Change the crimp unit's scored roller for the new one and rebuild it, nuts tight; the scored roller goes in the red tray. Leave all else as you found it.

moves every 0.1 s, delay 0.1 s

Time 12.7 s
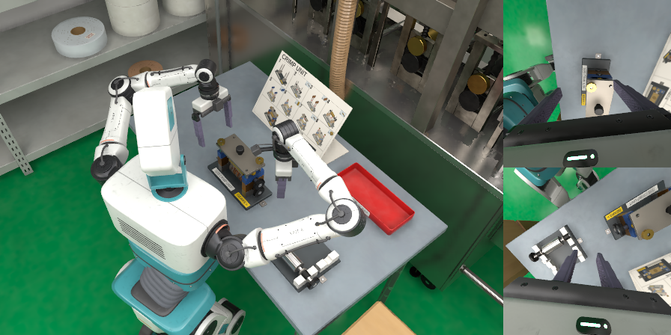C550 R524801478500600500504500600046e559742412 L471804542504600491570503571128e397757553

L507496500507507503500e513487495
L504497501504504502500e507490496
Le503495498
L500499500501500500500
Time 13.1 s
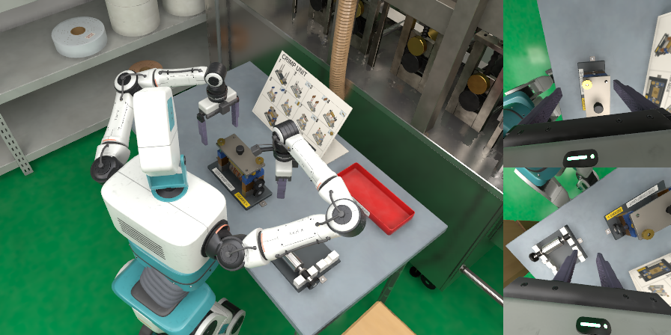C550 R524801478500600500504500600046e559742412 L473802543500600500576501565128e401753551

hold
hold
hold
L500501500500506500460
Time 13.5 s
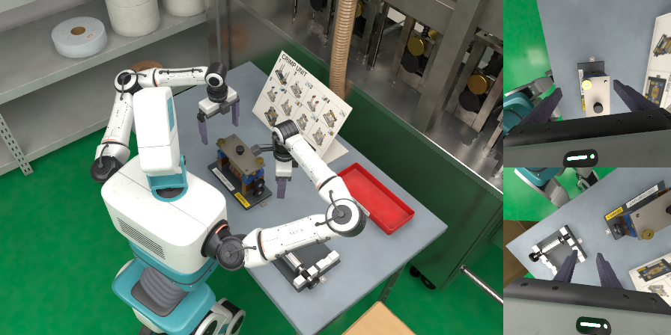C550 R524801478500600500504500600046e559742412 L473802543500600500576500565128e401753551

L500501500500513500460
L500500500500516500460
L500500500499517500500
L500500500500518500460
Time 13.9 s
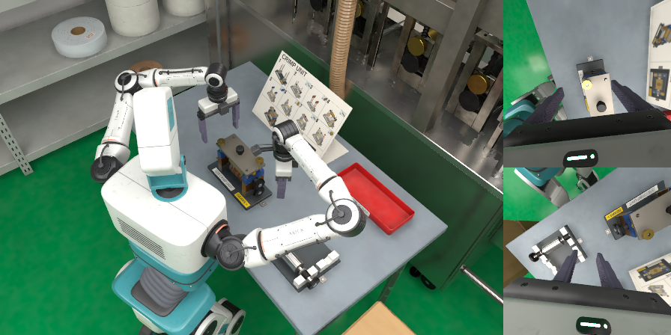C550 R524801478500600500504500600046e559742412 L473803543500600500587500549096e401754551

L500500500500519500460
L500500499500519500460e500500500
L500500500500518500460e498495499
L500500500500518500500e497492498
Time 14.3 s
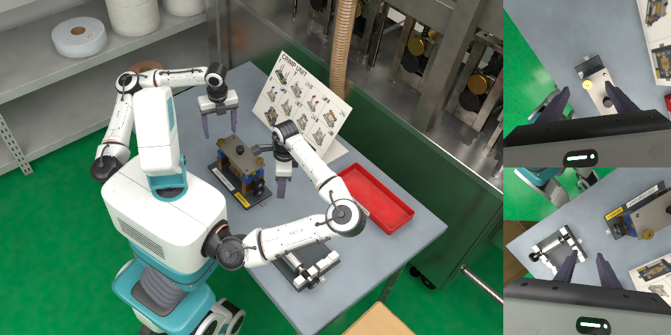C550 R524801478500600500504500600046e559742412 L473803542500600500597500523088e401754551

L500500500500518500500
L500499500500518500500
L500500500500518500468
L500500500500518500500
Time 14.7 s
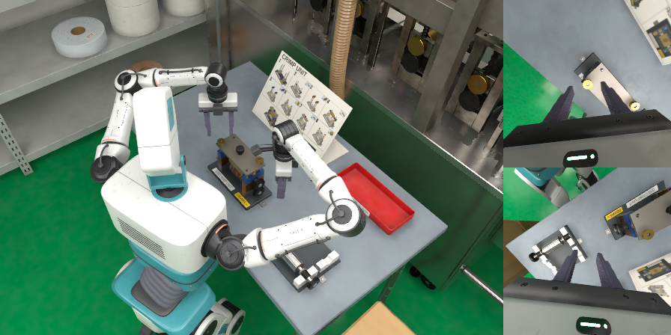C550 R524801478500600500504500600046e559742412 L473803543500600500600500496047e401754551

L500500500500518500500
L500500500500518500500e500500500
L500500500500518500500
L500500500500518500500
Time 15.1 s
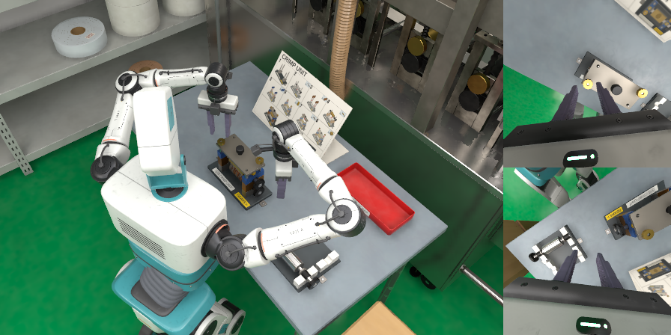C550 R524801478500600500504500600046e559741412 L473803543500600500595500469046e401754551

L500500500500518500500
L501500500500518500500e497497499
L500500500500518500500e497491497
L500500500500518500500
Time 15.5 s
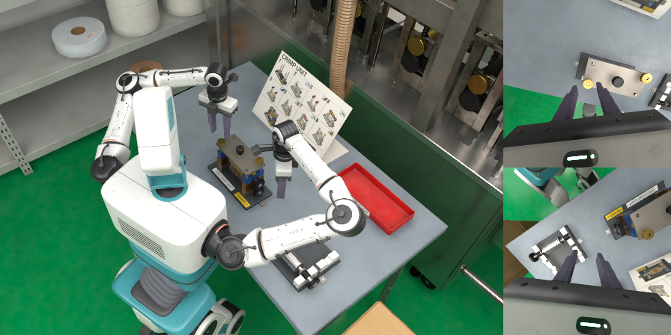C550 R524802478500600500504500600046e559742412 L473803543500600500583500444046e401753551

L500500500500518500500
L500500500500516500500
L500500500500513500500
L500500500500508500500
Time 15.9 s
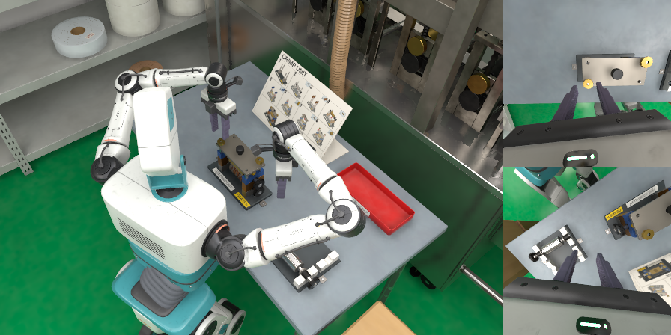C550 R524801478500600500504500600046e559742412 L473803543500600500566500425046e401754551

hold
hold
hold
hold
L501506498e498499500
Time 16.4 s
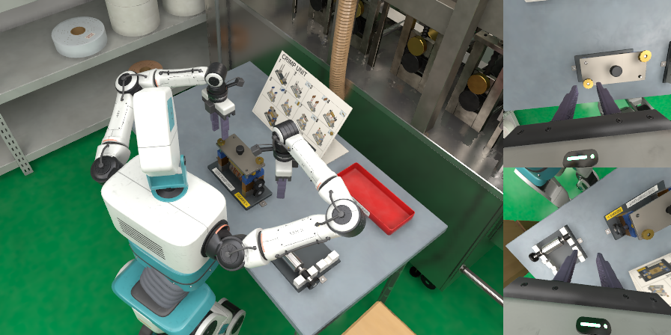C550 R524801478500600500504500600046e559742412 L473803543500600500562500422046e401754551

L501512497
L500518498
L500522499
L500520500
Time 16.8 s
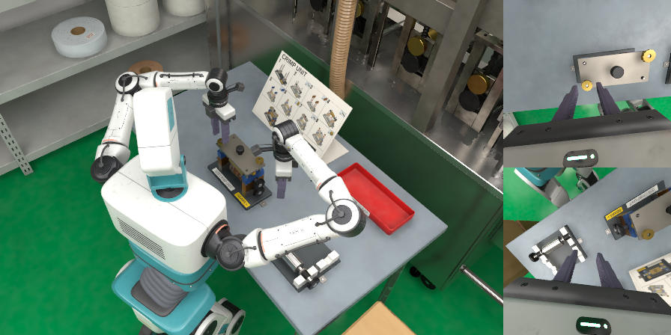C550 R524801478500600500504500600046e559742412 L473810542500600500562500422046e400757552

L500514500
L500507500
hold
hold
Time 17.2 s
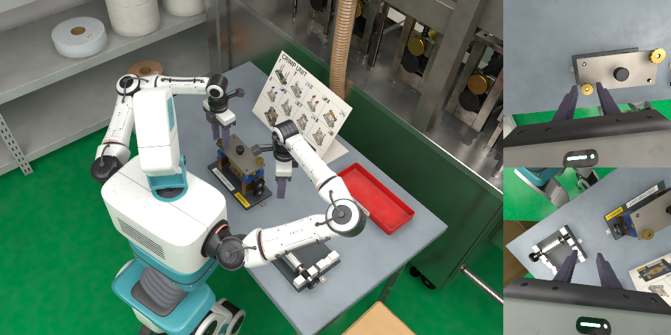C550 R524801478500600500504500600046e559742412 L473814542500600500562500422046e400759553

L500500500500500500460
L500500500500500500460
L500500500500500500460
L500500500500500500462
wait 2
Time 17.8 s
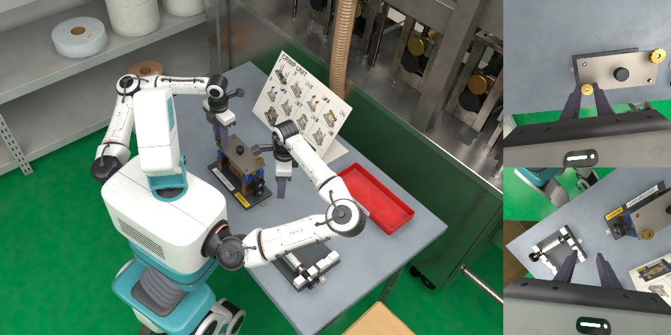C550 R524801478500600500504500600046e559742412 L473814542500600500562500422029e400759553

L500500500500488500500
L500500500499466500500e498494499
L500500500499451500500
L500500500500447500500
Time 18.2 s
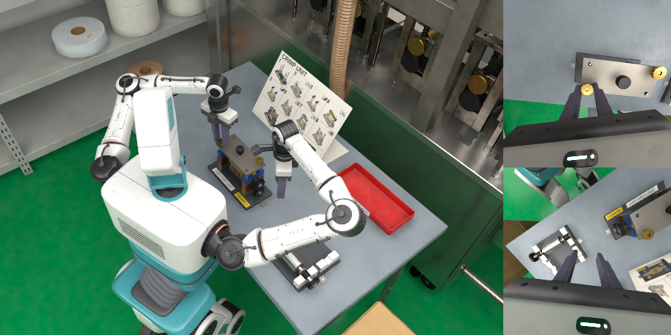C550 R524801478500600500504500600046e559741412 L473814542500600499589500455029e400757552

L500500500500446500500e498493498
L500500500500445500500
L500500500500445500500
L500500500500446500500e498493498
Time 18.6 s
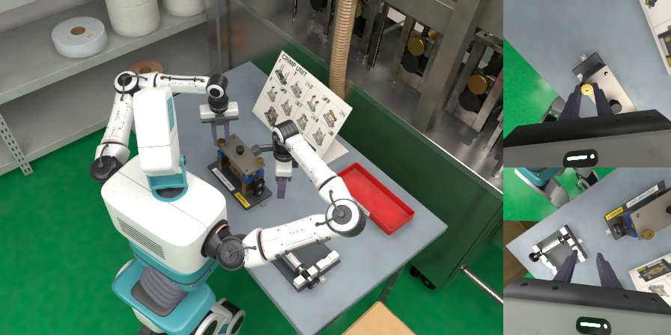C550 R524801478500600500504500600046e559742412 L473814542500600499594500534029e399755552

L500500500500446500500
L500500500500446500500e498490497
L500500500500446500500
L500500500500446500500
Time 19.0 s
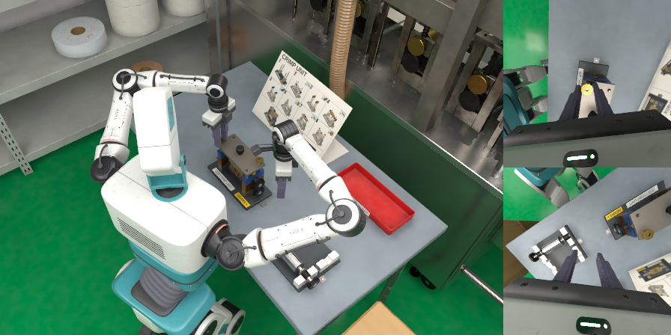C550 R524801478500600500504500600046e559741412 L473814542500600500540500591029e399751550

L500500500500446500500e499491496
L500500500500446500500
L500500500500445500500e499490496
L500501500500445500500
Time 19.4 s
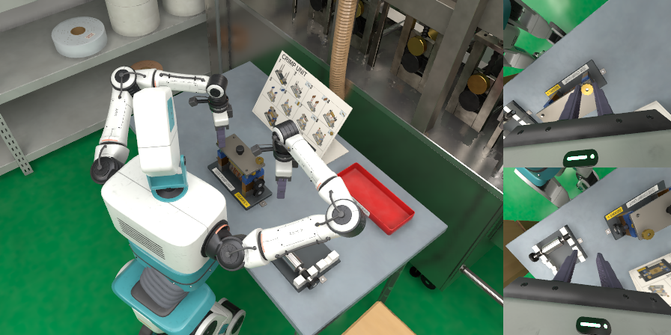C550 R524801478500600500504500600046e559742412 L473813542500600500461500592029e398747549

L500501500500446500500e499490496
L500501500499446500500
L500501500499446500500e500490495
L500501500500446500500
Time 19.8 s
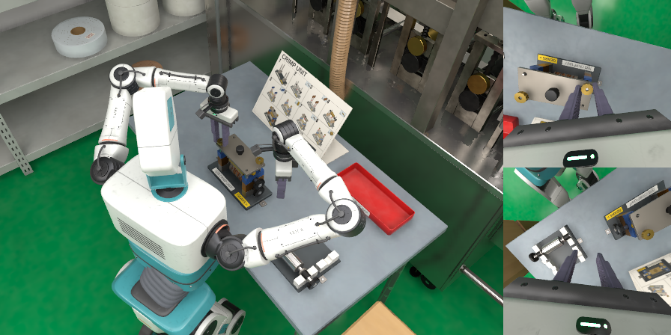C550 R524801478500600500504500600046e559742412 L473813542500600500406500535029e398742547

L500501499500446500500
L500501499500446500500e500488493
L500501499500446500500
L500501499500445500500
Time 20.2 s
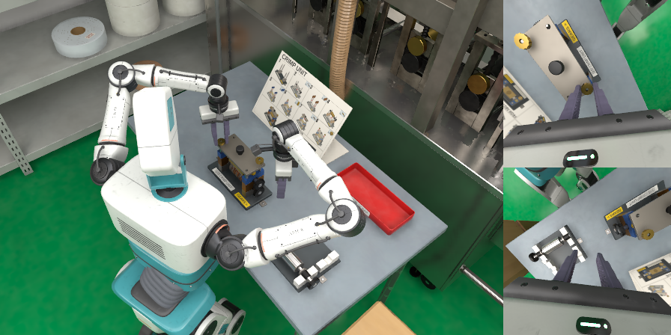C550 R524801478500600500504500600046e559742412 L473813542500600500410500457029e399738544

L500501500499445500500e501487492
L500501499499446500500
L500501500500458500500
L500501500500480500500
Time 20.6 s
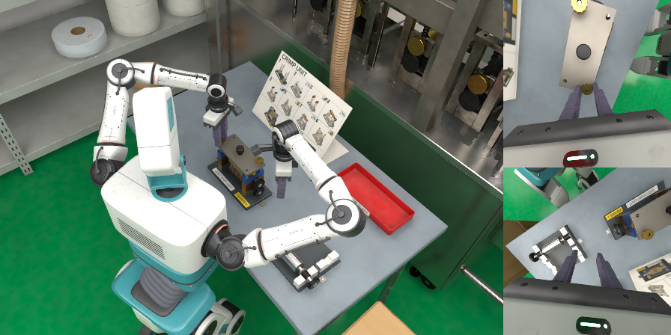C550 R524801478500600500504500600046e559742412 L473813542500600499464500407029e399733541

L500501500500495500500
hold
hold
L500501500500500500510
L500501500500500500508
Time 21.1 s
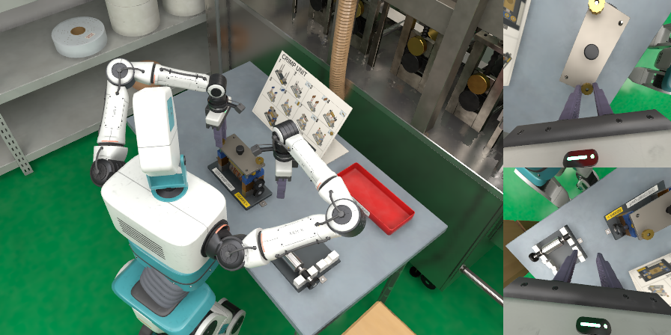C550 R524801478500600500504500600046e559742412 L473813542500600500468500405029e399733541

L500501500500501500500
hold
hold
hold
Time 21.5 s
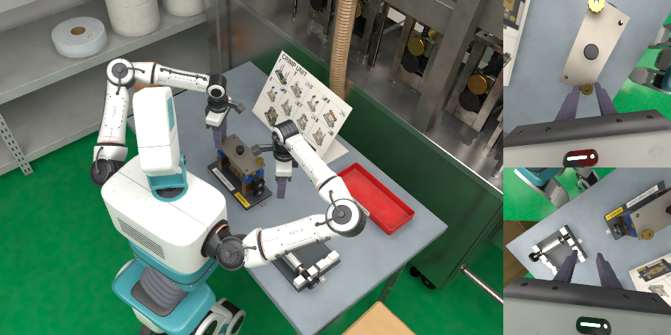C550 R524801478500600500504500600046e559742412 L473814542500600499468500405037e399733541

L500500500500513500500
L500500500500535500500e499507505
L500500500500550500500
L500500500500555500500
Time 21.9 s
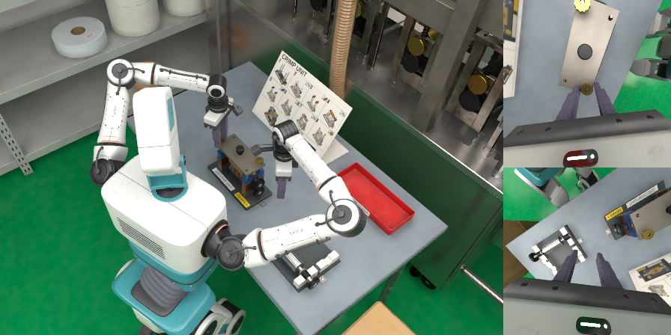C550 R524801478500600500504500600046e559742412 L473814542500600499438500421037e399736543

L500500500500556500500e499512507
L500500500500555500500
L500500500501555500500
L501500500500556500500e500510506
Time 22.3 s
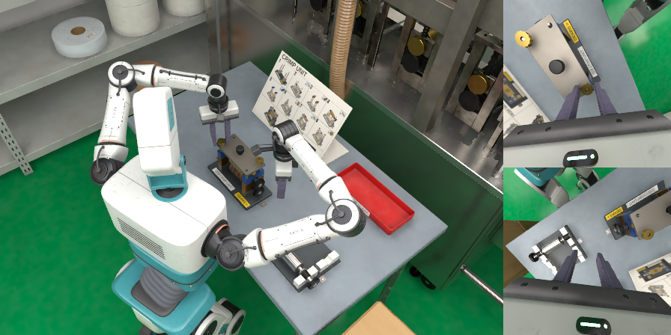C550 R524801478500600500504500600046e559742412 L473814542500600499400500492037e398741546

L500500500500556500500
L500500500500556500500
L500501500500556500500e500510504
L500500500500555500500
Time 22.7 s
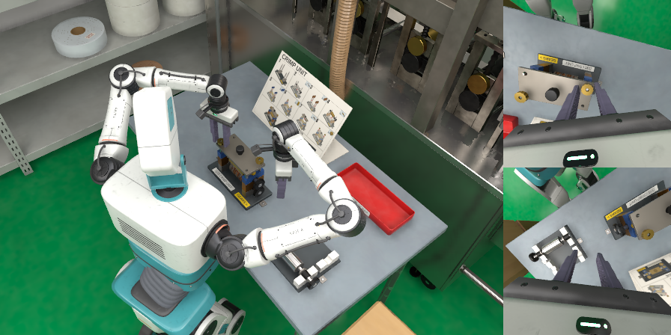C550 R524801478500600500504500600046e559742412 L473814542500600499428501569037e398746548

L500499500501555500500
L500500500500556500500e500508504
L500501500500556500500
L500500500500556500500
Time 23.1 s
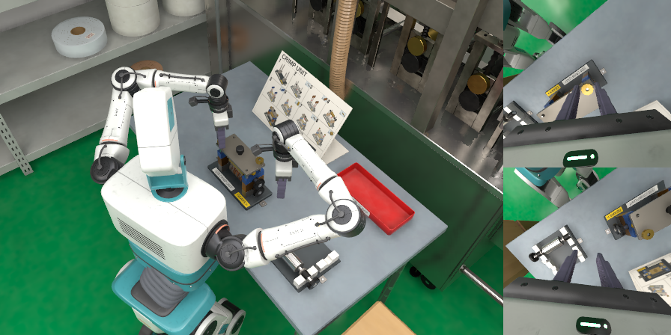C550 R524801478500600500504500600046e559741412 L473814542500600499503501600037e399750550

L500500500500556500500e500509503
L500500500500556499500
L500500500501555499500e500506502
L500500501501555500500
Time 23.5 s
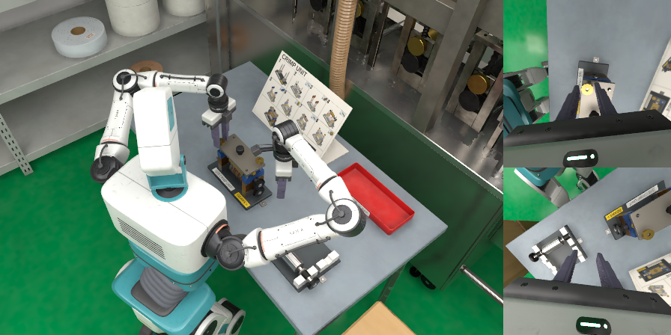C550 R524801478500600500504500600046e559742412 L473814542501600499576500565037e399754551

L500500500500556500500
L500501500500556500500e501507502
L500500500501556500500
L500500500501556500500
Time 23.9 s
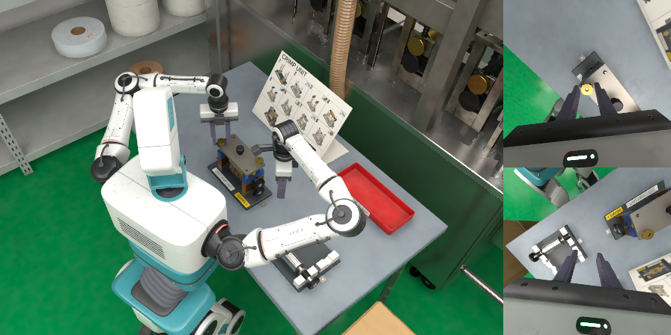C550 R524801478500600500504500600046e559741412 L473814542500600500599500487037e400757552

L500500500500556500500e501505501
L500500500500555500500
L500500500500555500500
L500500500500556500500e502505501
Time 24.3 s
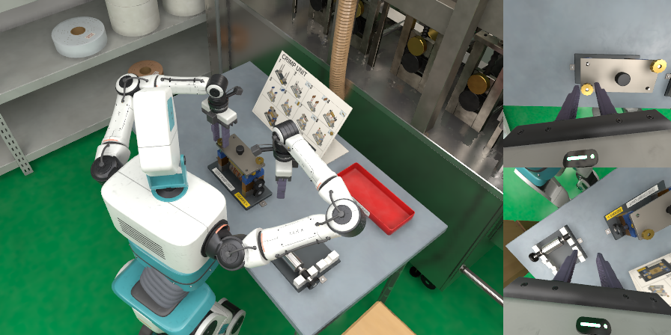C550 R524801478500600500504500600046e559742412 L473814542500600500557500418037e400760553

L500500500500544500500
L500500500500521500500
L500500500500505500500
hold
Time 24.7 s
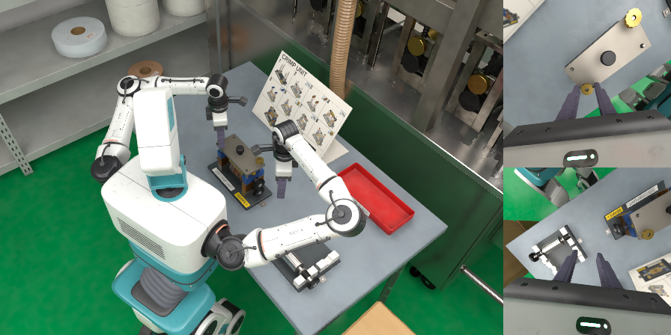C550 R524801478500600500504500600046e559742412 L473814542500600500510500401037e400761553

L500500500500500500463
hold
hold
hold
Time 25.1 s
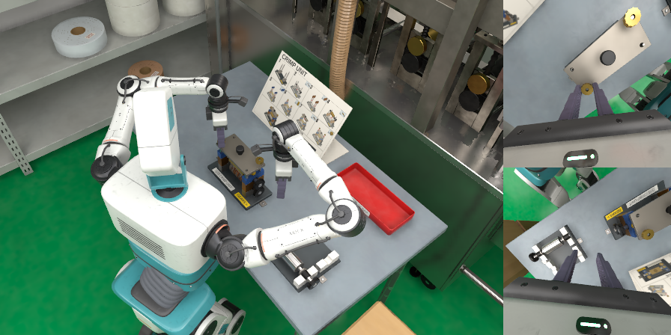C550 R524801478500600500504500600046e559742412 L473814542500600500510500401029e400761553

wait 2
L500500500500487500500
L500500500500465500500
L500500500500450500500e498494499
L500500500500445500500
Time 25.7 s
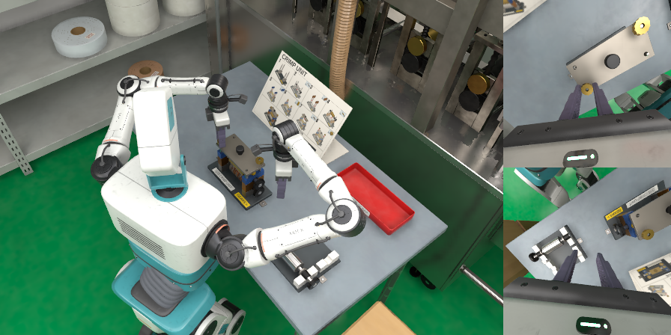C550 R524801478500600500504500600046e559742412 L473814542500600500543500410029e400759553

L500500500500444500500e499492498
L500500500500444500500
L500500500500444500500
L500501500500444500500e498492498
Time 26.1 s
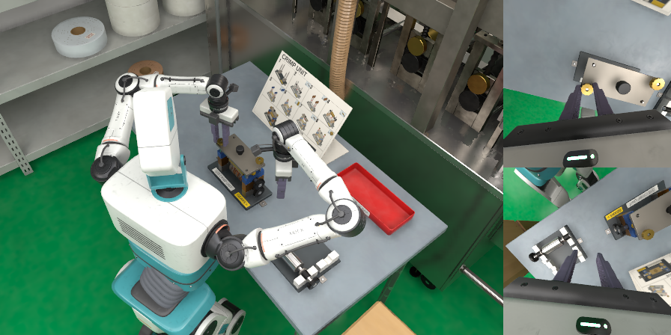C550 R524801478500600500504500600046e559742412 L473813542500600500596500471029e400757552

L500501500500444500500
L500501500499444500500
L500501500499445500500e498493498
L500501500500444500500
